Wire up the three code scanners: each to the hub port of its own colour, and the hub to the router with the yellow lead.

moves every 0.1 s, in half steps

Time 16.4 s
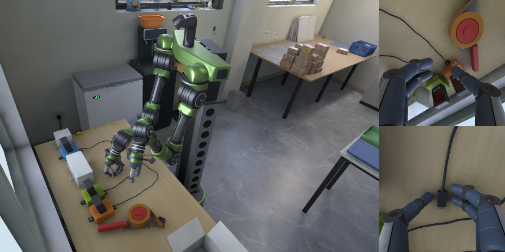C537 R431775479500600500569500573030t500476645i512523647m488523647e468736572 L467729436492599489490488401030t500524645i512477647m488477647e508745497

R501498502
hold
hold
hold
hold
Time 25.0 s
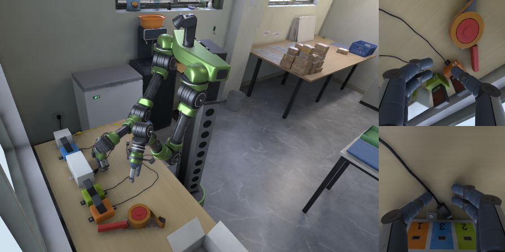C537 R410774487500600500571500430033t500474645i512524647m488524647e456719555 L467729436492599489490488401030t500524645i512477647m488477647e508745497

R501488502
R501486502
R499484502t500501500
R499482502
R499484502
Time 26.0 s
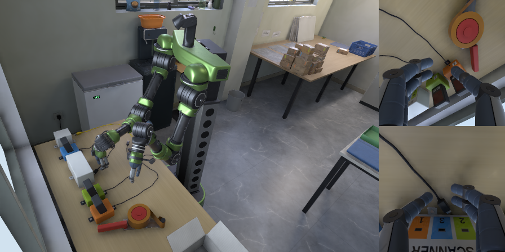C537 R410770487500600500571500430031t500476646i512523647m488523647e456719555 L467729436492599489490488401030t500524645i512477647m488477647e508745497

R492498492500488500500t500504499i500497499m500497499
R485500486499480502500t500501500i500499500m500499500
R480500480499476504500i500499500
R477502477499472504500
R477500477497472503500
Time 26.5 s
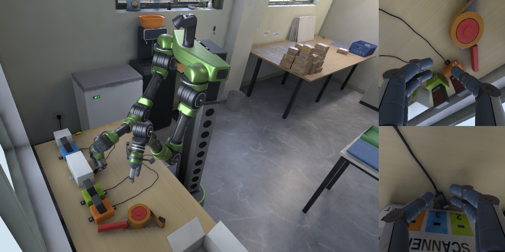C537 R407771483498600500580501440027t500477646i512521647m488522647e455717554 L467729436492599489490488401030t500524645i512477647m488477647e508745497

R480500480498476501500
R484500483498480501500
R490506489499486502500
R495510495
R498514499
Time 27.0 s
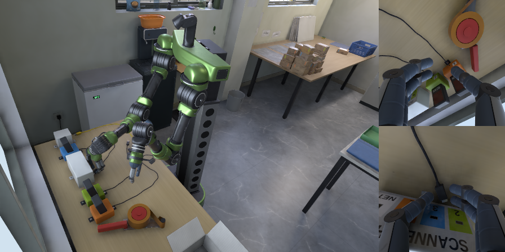C537 R404772480498600499586501450027t500477646i512521647m488522647e455715552 L467729436492599489490488401030t500524645i512477647m488477647e508745497

R499516502
R501514502
R501510502
R501506502
hold
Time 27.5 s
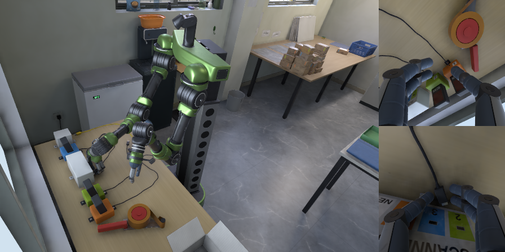C537 R404774480497600499586501450027t500477646i512521647m488522647e455715552 L467729436492599489490488401030t500524645i512477647m488477647e508745497

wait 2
R501500504498500499500t500505500i500494500m500495500
R503500505
R503502505t500505500i500494500m500495500
Rt500505500i500494500m500495500
Rt500505500i500494500m500495500
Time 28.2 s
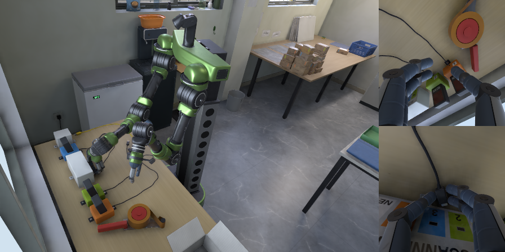C537 R404775481498600498586501450016t500482646i512515647m488517647e455716553 L467729436492599489490488401030t500524645i512477647m488477647e508745497

R501502502t500501500i500494500m500497500
Rt500506498i500496498m500495498
Rt500518492i500488494m500487494
Rt500528485i500480490m500479490
Rt500530483i500477489m500477489
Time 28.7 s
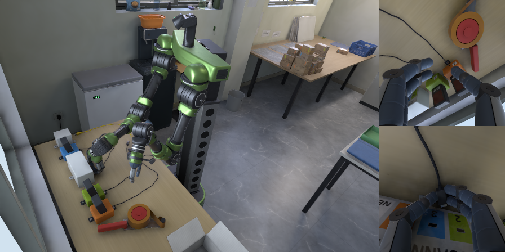C537 R405775480498600498587501450011t500486645i512513646m488514646e455716553 L467729436492599489490488401030t500524645i512477647m488477647e508745497

Rt500528484i500477489
Rt500527485
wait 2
R503490505498506499500
R504482507499512498500
R507474512497522497500
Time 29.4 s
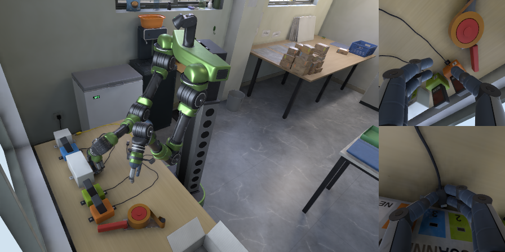C537 R405774481498600498585500447011t500486644i512513646m488514646e455716553 L467729436492599489490488401030t500524645i512477647m488477647e508745497

R509472513497530495500
R507470514497538495500
R503470511498544493500
R496472507498544493500
R493474504498542493500
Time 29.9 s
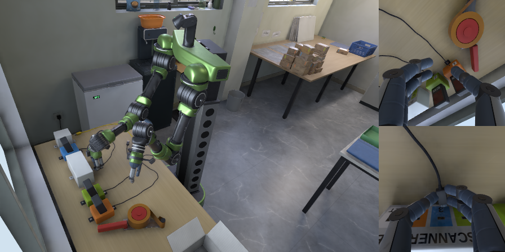C537 R405769483501600496569496427011t500486644i512513646m488514646e453714552 L467729436492599489490488401030t500524645i512477647m488477647e508745497

R493478502498534493500
R493482502499528496500
R498488501499518498500
hold
hold
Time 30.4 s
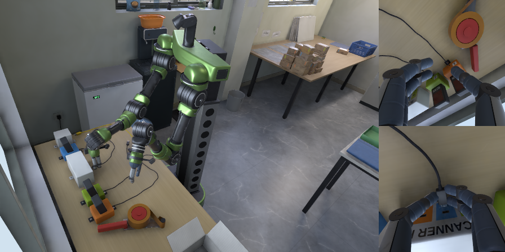C537 R404767482503600495557494418011t500486644i512513646m488514646e450710549 L467729436492599489490488401030t500524645i512477647m488477647e508745497

hold
hold
R496496499500496500500
R491496494499494502500
R488496493
R488496493499496502500
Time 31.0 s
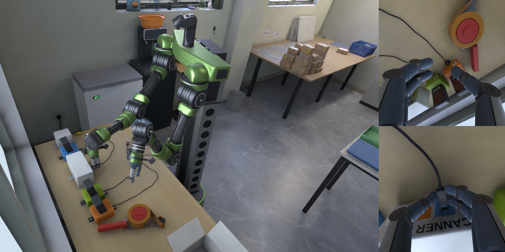C537 R403766481502600495559494419011t500486644i512513646m488514646e449708549 L467729436492599489490488401030t500524645i512477647m488477647e508745497

R489498495499496502500t500526486i500476488
R491498495498496501500
R491498495498496501500
R493498496498496501500
R492498498
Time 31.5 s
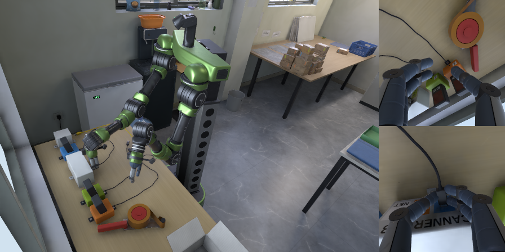C537 R402766480502600494561494421011t500486644i512513646m488514646e448706548 L467729436492599489490488401030t500524645i512477647m488477647e508745497

R494498498
hold
hold
R493498496
R489496495
R489496495
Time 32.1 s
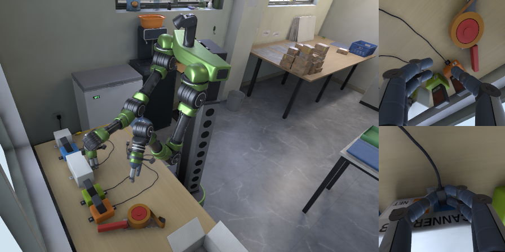C537 R401766480502600494561494421011t500486644i512513646m488514646e448705547 L467729436492599489490488401030t500524645i512477647m488477647e508745497

R489496495
hold
hold
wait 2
R491498495
R489496495500504500500
